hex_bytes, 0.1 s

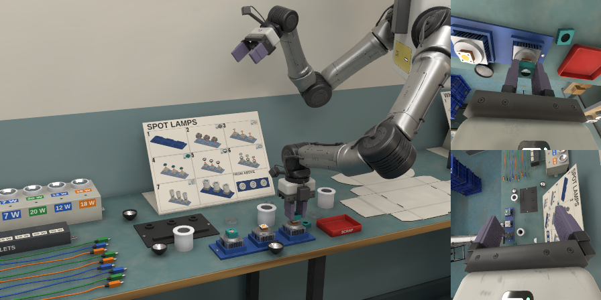R 66 253 1690, -67 60 -44, -49 10 87, 94. L 209 667 1461, 0 100 0, 91 0 40, 26. Base. Camera 746, 0 31 95, 100 -1 0

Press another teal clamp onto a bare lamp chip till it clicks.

8008008008008008000007FF7FF826800800800D4F800800800
